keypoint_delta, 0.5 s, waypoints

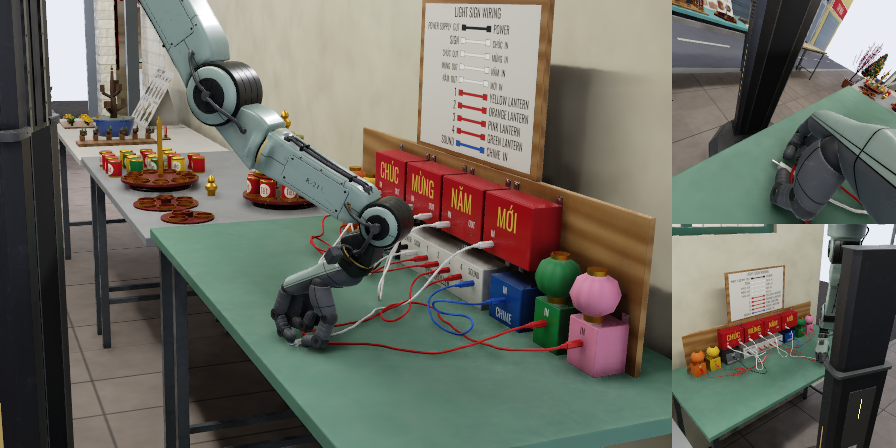R -50 548 1420, -14 98 -15, -72 0 69, 7, tips 22 38 128, 24 75 131, 8 52 90, -14 48 80. Base. Camera 546, 0 23 97, 100 -2 0

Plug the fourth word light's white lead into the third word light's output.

R508500508497501505505501498t500502499i501498499m500499497r500500498 B500500500
